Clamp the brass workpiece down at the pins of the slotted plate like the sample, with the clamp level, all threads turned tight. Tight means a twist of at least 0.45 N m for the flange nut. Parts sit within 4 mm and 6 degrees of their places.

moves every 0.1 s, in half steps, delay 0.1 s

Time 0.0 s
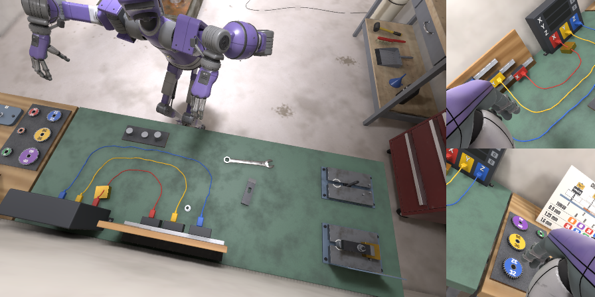C566 R324673417500600500461500408096t515488623i521606624m504606625r487607622e304661499 L484656364500600500538500592096t515512623i521394624m504394625r487393622e543643430

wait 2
Li501500500r500511501
Li502500500m501500500r500542494
Li502500500m502500500r502563467
Lr503550448
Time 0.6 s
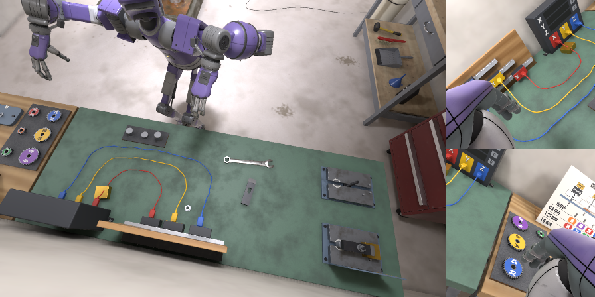C566 R324673417500600500461500408096t515488623i521606624m504606625r487607622e304661499 L484656364500600500538500592096t515512623i523395624m505394625r488439612e543643430

Lr502522457
Lr501503477
hold
Lr500499496
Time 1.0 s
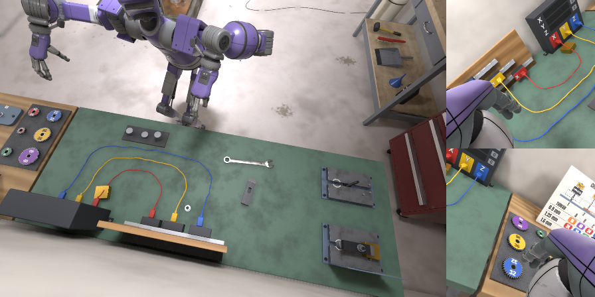C566 R324673417500600500461500408096t515488623i521606624m504606625r487607622e304661499 L484656364500600500538500592096t515512623i523394624m506394625r490460567e543643430

hold
Ri501500500r500489501
Ri502500500m501500500r500458494
Ri502500500m502500500r502437467
Rm502500500r503451448
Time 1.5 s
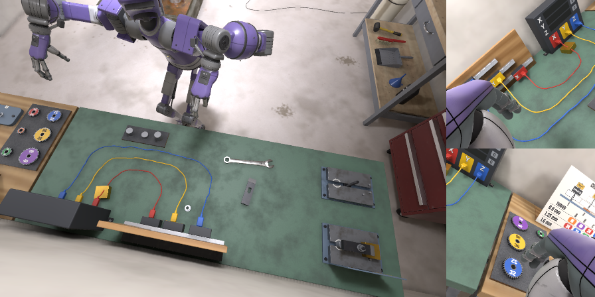C566 R324673417500600500461500408096t515488623i523605624m505606625r487576620e304661499 L484656364500600500538500592096t515512623i523394624m506394625r490460566e543643430

Rr502479458
Rr501497480
Rr500499493
Rr500500495 Li500502501
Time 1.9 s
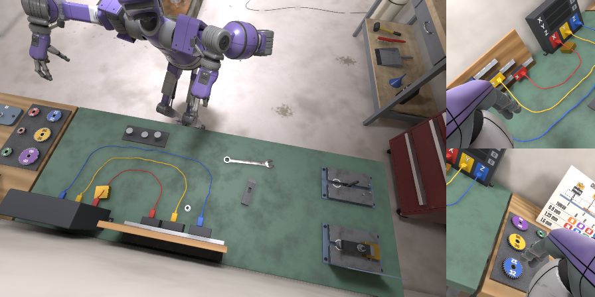C566 R324673417500600500461500408096t515488623i523606624m506606625r490540570e304661499 L484656364500600500538500592096t515512623i523394624m506394625r490460566e543643430

L490504501500502500500t500494501i500509501m500506500
L476512500500506500500t500489501i500514501m500512500
L454526499500512500500t500488501i501512500m500512500
L434538498500518500500t500487500i501510500m500512500
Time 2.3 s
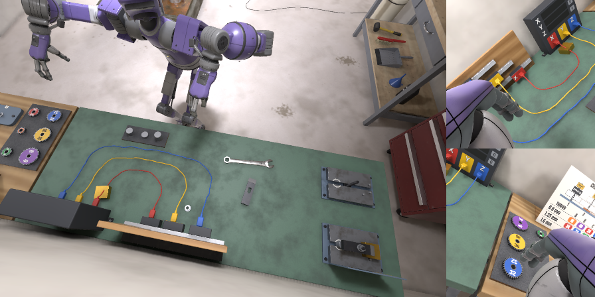C566 R324673417500600500461500408096t515488623i523606624m506606625r490540566e304661499 L481658364500600500541500591084t515504624i523407626m506403625r490460566e543644428

L416548498500522500500t500488500i500511500m500512500
L406550498500524500500t500487500i500511500m500512500
L400552499500526502500t500497500i500500499m500501500
L400554499500526502500t501486499i500505499m500506499r500500499
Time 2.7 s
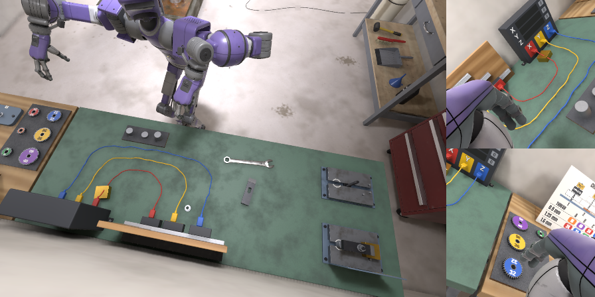C566 R324673417500600500461500408096t515488623i523606624m506606625r490540566e304661499 L463668364501600500555499584055t515489624i524420626m506417625r490460566e538635422

L400556497498526502500t500499500i500502500m500503500r500500501
L398554497498526502500t500498500m500505500r500500501
L396554499500528502500t500488498i499507499m500506499r500500499
L396556499500528502500t499500500i500501500m501501500r500501500
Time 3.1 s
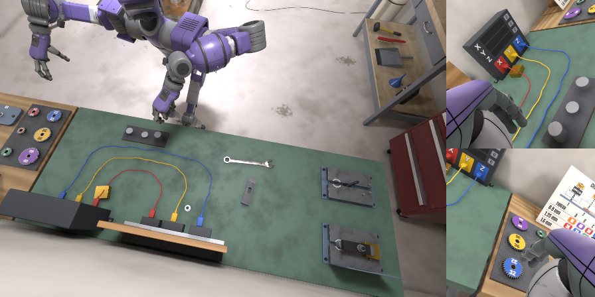C566 R324673417500600500461500408096t515488623i523606624m506606625r490540566e304661499 L443679364501600500569499572048t515484624i524421625m506421625r490460566e524622412

L400556497500526502500t500503500r500501500
L400554497498526502500m500498501r500500501
L398554497498526502500e411498432
L400554499500526502500i500499500e421528425
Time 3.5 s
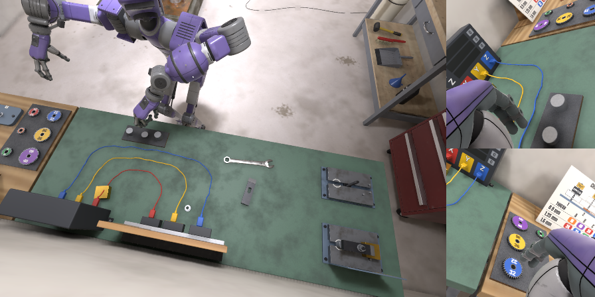C566 R324673417500600500461500408096t515488623i523606624m506606625r490540566e304661499 L422691363501600500582499557047t515484624i524422625m506421625r490460566e505617398

L406552498500526502500e433550426
L412548496498524502500e439562432
L428538497498518502500e452562445
L448526497498512502500e467550462
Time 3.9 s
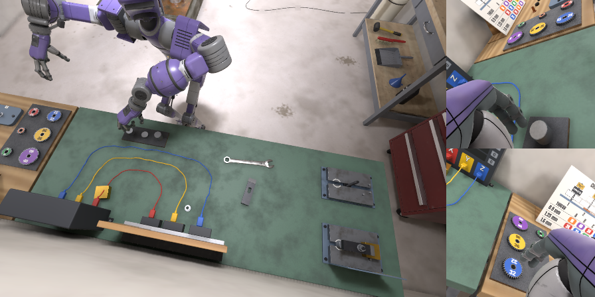C566 R324673417500600500461500408096t515488623i523606624m506606625r490540566e304661499 L401702363501600500591499541048t515485624i524422625m506421625r490460566e493628384

L472512498498508502500e485530481
L488506497500504502500
hold
hold
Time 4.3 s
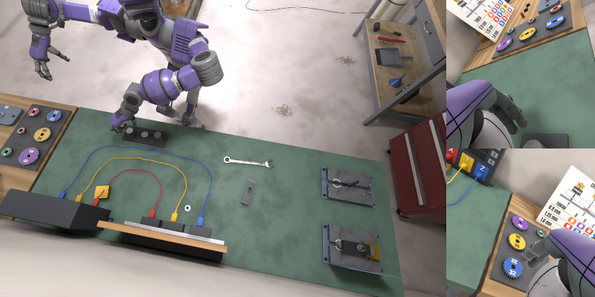C566 R324673417500600500461500408096t515488623i523606624m506606625r490540566e304661499 L397704363500600500593500538048t515485624i524422625m506421625r490460566e490632382

hold
hold
L500510500
L500522500e501518492
L500530500e503530488
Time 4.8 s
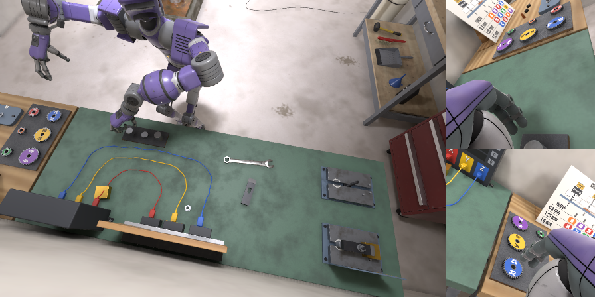C566 R324673417500600500461500408096t515488623i523606624m506606625r490540566e304661499 L397706363500600500593500538048t515485624i524422625m506421625r490460566e490634381

L502530498e501528490
L500530498498498500500e497520492
L500526500
hold
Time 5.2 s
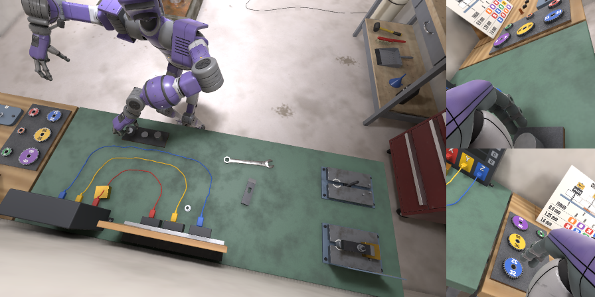C566 R324673417500600500461500408096t515488623i523606624m506606625r490540566e304661499 L397711362500600500592500539048t515485624i524422625m506421625r490460566e490638379

L500506500
hold
hold
Lt500497500i500503500m500503500
Lt500492500i500508500m500509500
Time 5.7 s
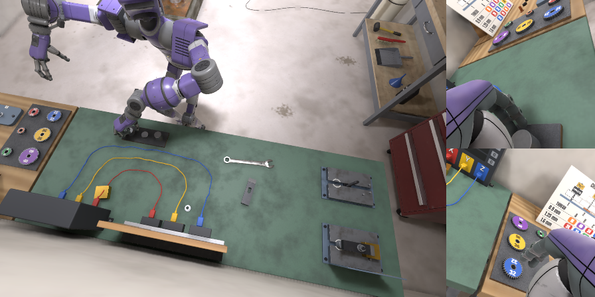C566 R324673417500600500461500408096t515488623i523606624m506606625r490540566e304661499 L397712362500600499592500539045t515483624i524423625m506423625r490460566e490638379

Lt500488500i500512500m500512500
Lt500489500i500512500m500512500
Lt500492500i500505500m500506500
Lt500496499i499503499m500503498r500500499
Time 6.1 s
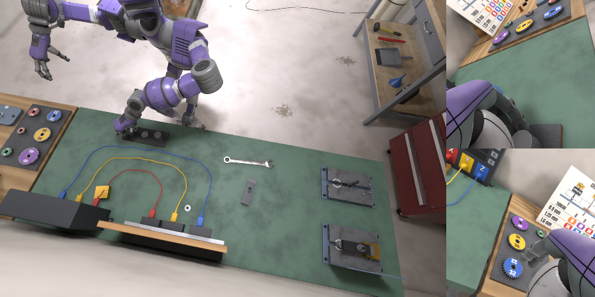C566 R324673417500600500461500408096t515488623i523606624m506606625r490540566e304661499 L397712362500600499592500539026t515475625i524433626m506434626r490460566e490638379

Lt502478493i498510497m500510495r500500497
Lt504464484i497518493m499518491
Lt505460481i497521492m499520491r500500497
Lt505460481i497523492m499522490r500500497
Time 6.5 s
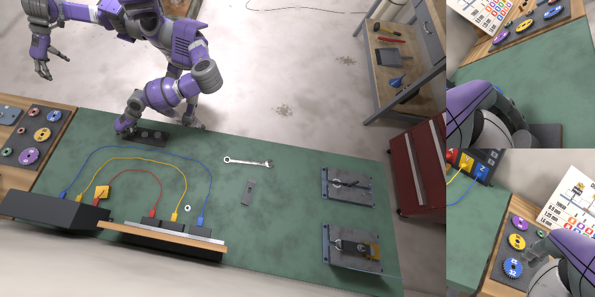C566 R324673417500600500461500408096t515488623i523606624m506606625r490540566e304661499 L397712362500600499592500539023t516472624i523433625m505434625r490460563e490638379

L502496500t504461481r500500497
L510486499500496500500r500500497
L518472499500492500500t503463483i499522492m501519491r500499497
L532452496500484500500t502466485i499521493m502518492r500499497
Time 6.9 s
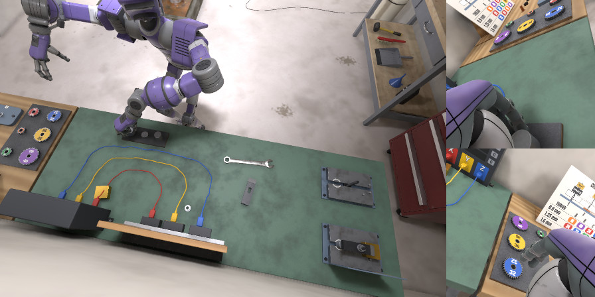C566 R324673417500600500461500408096t515488623i523606624m506606625r490540566e304661499 L399710362500600499591500541023t516472624i523433625m504435625r490459559e492637380

L544432493502478500500t502468487i499519494m502517493
L556418492502474500500t501471488i498517494m500516493r500499498
L558414492500474500500t501473490i497515495m499515494
L556416492500474500500t501475491i497514495m499514494r500499499
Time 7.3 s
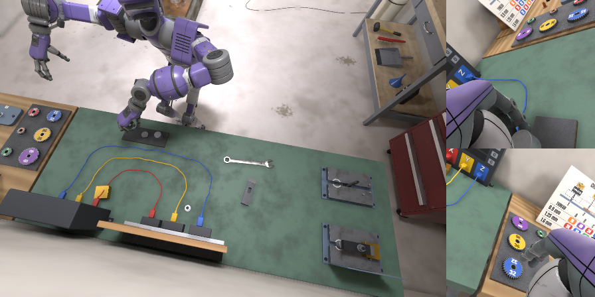C566 R324673417500600500461500408096t515488623i523606624m506606625r490540566e304661499 L410694361500600500583500556023t515473624i524434625m506434625r490458557e503631387

L550426495502476498500t502476492i498513496m500513495r500499499
L538444496502482498500
L524462496500488500500e519498513
L512482497
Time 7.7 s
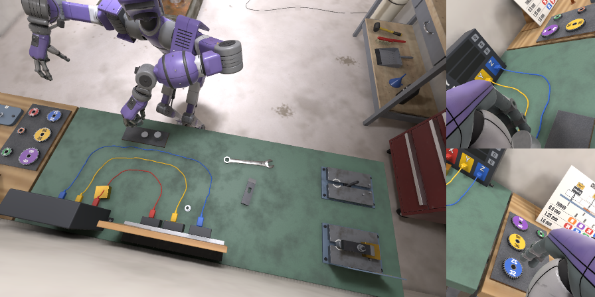C566 R324673417500600500461500408096t515488623i523606624m506606625r490540566e304661499 L418682360500600500574500567024t515473624i524435625m507434625r490457556e510628393

hold
Lt503473491
Lt503473490i497514495m499514494
hold
B501503501
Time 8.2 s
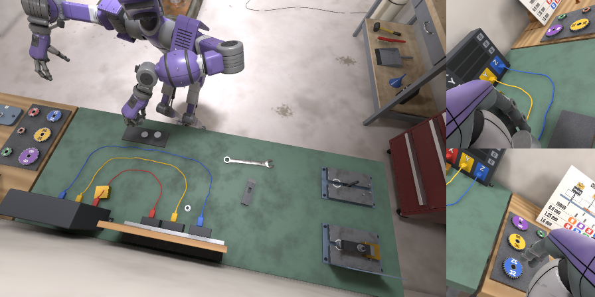C566 R324673417500600500461500408096t515488623i523606624m506606625r490540566e304661499 L418682360500600500574500567024t515473624i524435625m507435625r490457556e510629393

Lt503470489i498515495m499515494 B504507504
Lt504469488i498516495m499516493 B507513507
B510519511
B512525513
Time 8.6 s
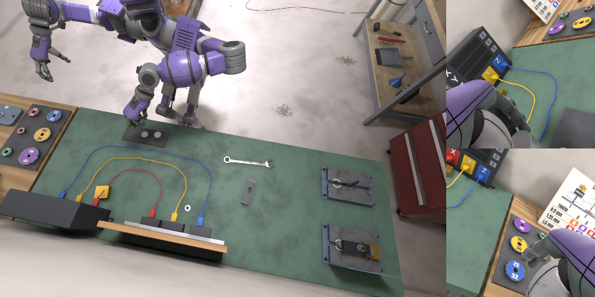C566 R328673411500600500463500407096t515488623i523606624m506606625r490540566e307661493 L424682355500600500573500568023t515473624i524435625m506435625r490457556e515629390

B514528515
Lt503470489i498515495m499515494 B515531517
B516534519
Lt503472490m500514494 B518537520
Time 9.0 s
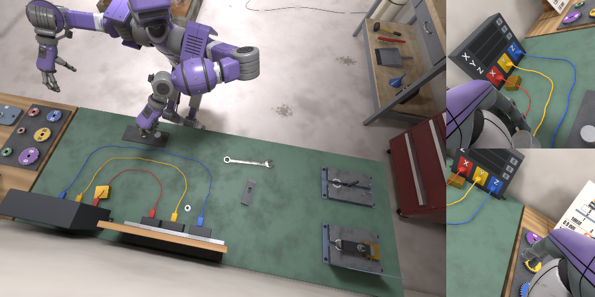C566 R340673398500600500467500406096t515488623i523606624m506606625r490540566e317661476 L437682346500600500570500571023t515473624i524435625m506435625r490457556e530629384

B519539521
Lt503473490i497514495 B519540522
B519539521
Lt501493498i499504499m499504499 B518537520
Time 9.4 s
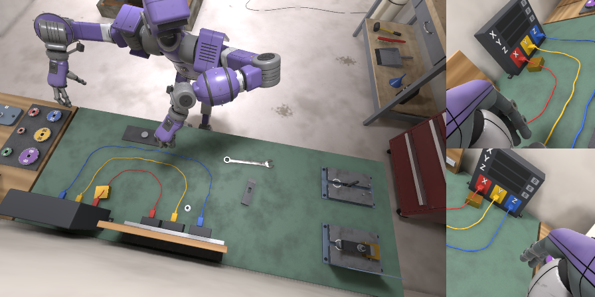C566 R358673379500600500473500404096t515488623i523606624m506606625r490540566e330661456 L458682333500600500566500576000t517453618i523445622m506446620r490457556e548629376

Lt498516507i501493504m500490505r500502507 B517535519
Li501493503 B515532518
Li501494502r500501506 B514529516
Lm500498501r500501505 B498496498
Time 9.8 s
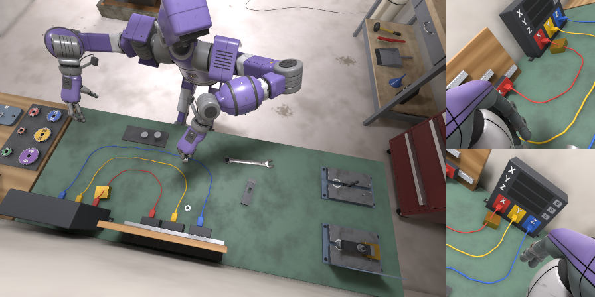C566 R374673364500600500478500402096t515488623i523606624m506606625r490540566e342661439 L477682323500600500561500579013t515466624i523438625m506438625r490459562e564629371

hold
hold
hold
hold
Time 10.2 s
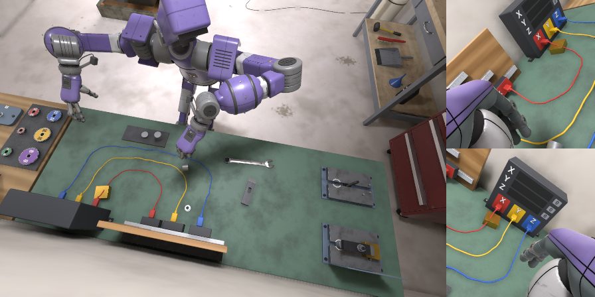C566 R368673369501600499477500403096t515488623i523606624m506606625r490540566e338661445 L471681327501600499562500578017t515469625i524437625m506437625r490460566e558629373

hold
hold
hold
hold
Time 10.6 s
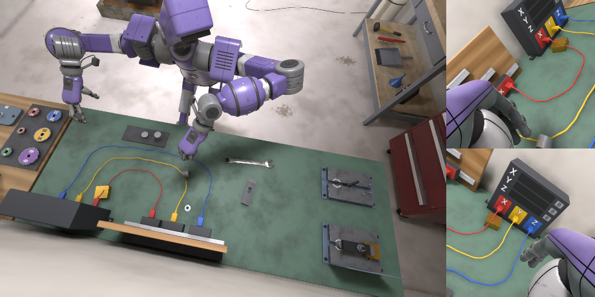C566 R371673367500600500477500403096t515488623i523606624m506606625r490540566e338661444 L473682325500600500562500578017t515469625i524437625m506437625r490460566e559629373

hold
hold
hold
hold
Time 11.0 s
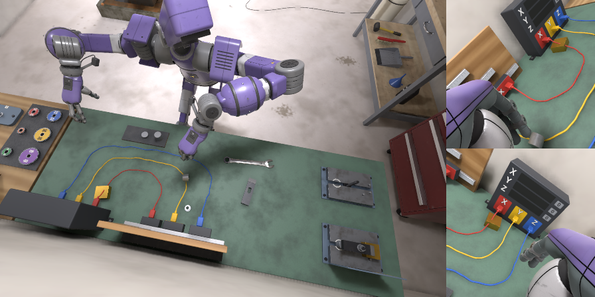C566 R371673366500600500477500403096t515488623i523606624m506606625r490540566e338661444 L474682325500600500562500578017t515469625i524437625m506437625r490460566e559629373

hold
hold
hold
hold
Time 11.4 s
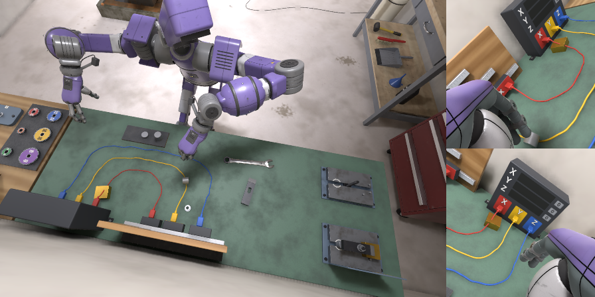C566 R371673366500600500477500403096t515488623i523606624m506606625r490540566e338661444 L474682325500600500562500578017t515469625i524437625m506437625r490460566e559629373

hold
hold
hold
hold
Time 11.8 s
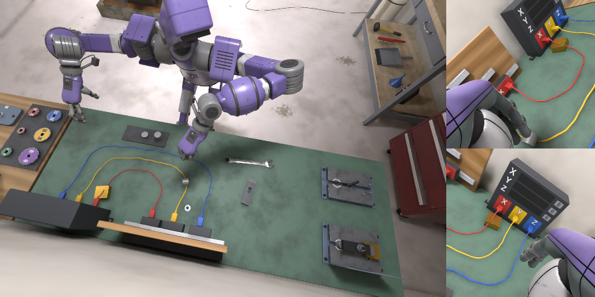C566 R371673366500600500477500403096t515488623i523606624m506606625r490540566e338661444 L474682325500600500562500578017t515469625i524437625m506437625r490460566e559629373

L502508494504492506500t500502500i500498500m500498500
L505516484509484513500t500508500i500493500m500493500
L510528473516472523500t500513500i500487500m500487500
L514538465518462531500t500513500i500487500m500487500
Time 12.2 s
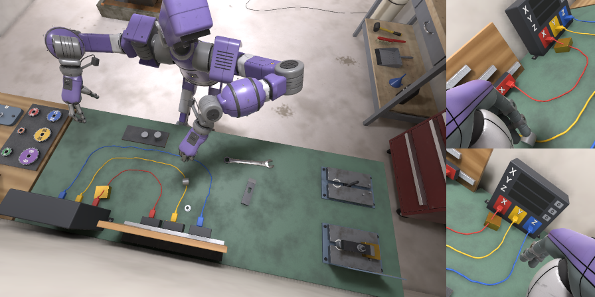C566 R371673366500600500477500403096t515488623i523606624m506606625r490540566e338661444 L474684323493600504556500583026t515474625i524433625m506433625r490460566e561631372

L515546459519454539500
L517552455517448547500
L519556455513446551500
L519556457509446551500
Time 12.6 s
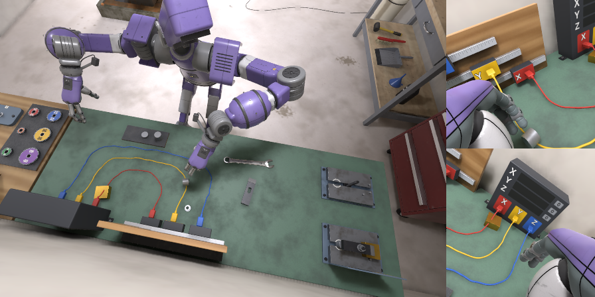C566 R371673366500600500477500403096t515488623i523606624m506606625r490540566e338661444 L476693315462592509525501597047t515484625i524422625m506422625r490460566e566641373

L515552461505450548500
L512544467503456540500
L509532477500468532500
L505520484497478522500
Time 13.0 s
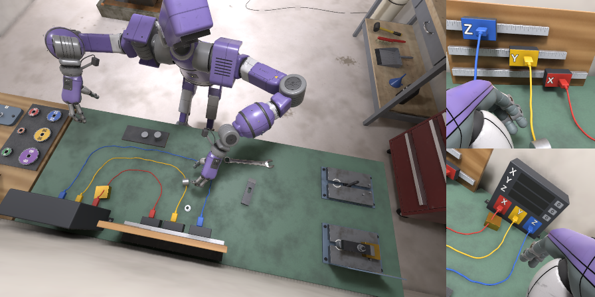C566 R371673366500600500477500403096t515488623i523606624m506606625r490540566e338661444 L478703306433574494490499600048t515484625i524422625m506422625r490460566e570651374

L503510492497488510500
hold
L500500500
hold
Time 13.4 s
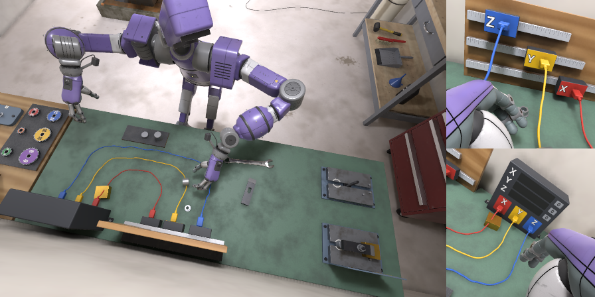C566 R371673366500600500477500403096t515488623i523606624m506606625r490540566e338661444 L479705305430571489485500599048t515484625i524422625m506422625r490460566e570654374

L498500500
L490510497
L480522495
L474526496500502500500
L474526496
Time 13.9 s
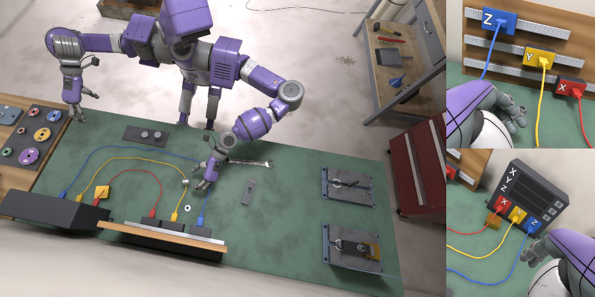C566 R371673366500600500477500403096t515488623i523606624m506606625r490540566e338661444 L476707304430571489485500599048t515484625i524422625m506422625r490460566e568655371

L478524495
L480524497
L480522497
L480520497
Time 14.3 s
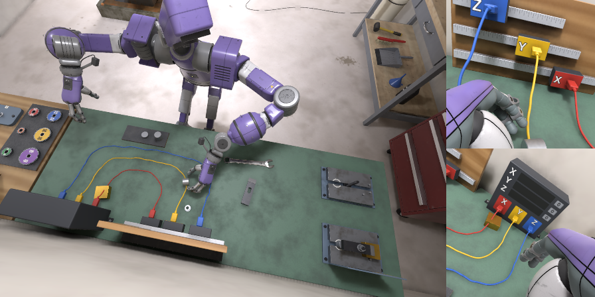C566 R371673366500600500477500403096t515488623i523606624m506606625r490540566e338661444 L471712304430571490486500599048t515484625i524422625m506422625r490460566e564657367

L488512499
hold
hold
hold
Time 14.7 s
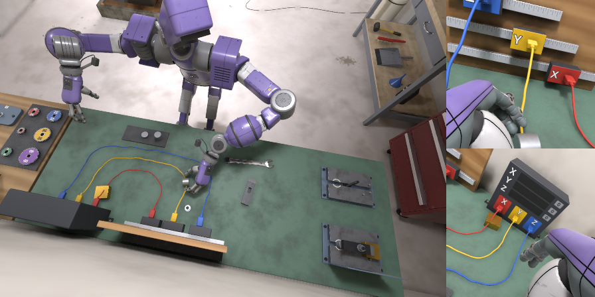C566 R371673366500600500477500403096t515488623i523606624m506606625r490540566e338661444 L469714303430571490486500599048t515484625i524422625m506422625r490460566e563658365

Lt500493500i500506500m500506500
Lt500487500i500511500m500512500
Lt500487500i500512500m500512500
Lt501494499i500503500m500503499
Lt502481494i499507498m500508496r500499498
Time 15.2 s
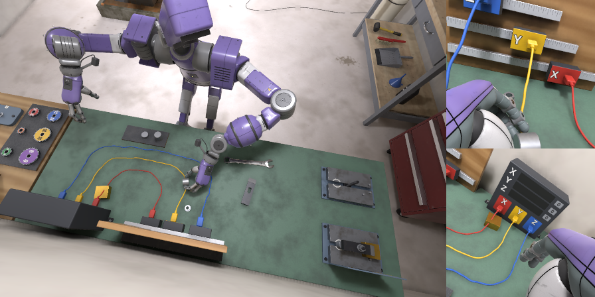C566 R371673366500600500477500403096t515488623i523606624m506606625r490540566e338661444 L469714303430571490486500599028t515475625i524432626m506431626r490460566e563658365

Lt504466486i498515495m499515493r500500497
Lt505460481i498521493m499521491r500500497
Lr500500497
Lt504461481i497523492m500523490r500500497
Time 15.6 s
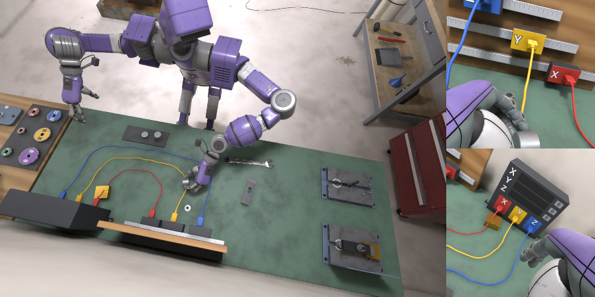C566 R371673366500600500477500403096t515488623i523606624m506606625r490540566e338661444 L469714303430571490486500599024t516471624i524432625m505431625r490460563e563658365

Li496522492r500500497
L500490500502500500500t504464483i496520493m500521491r500499497
L502472500502500496500t504466485i497518494m499519493r500499497
L500458498501506490500t503469487i498517494m499517493r500499497e496464502
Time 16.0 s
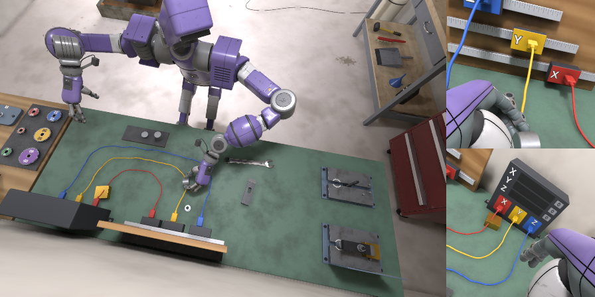C566 R371673366500600500477500403096t515488623i523606624m506606625r490540566e338661444 L469713303430571490486499599024t515471624i523433625m507432625r490459559e563656366

L500450498503518480500t503471488i498516495m499517494r500499498e490446501
L500456498502530472500t503472489i498515495m499516494
L500470498500538468500t503473490i498514496m499515494r500499499
L502484498498542466500t503474490r500499499
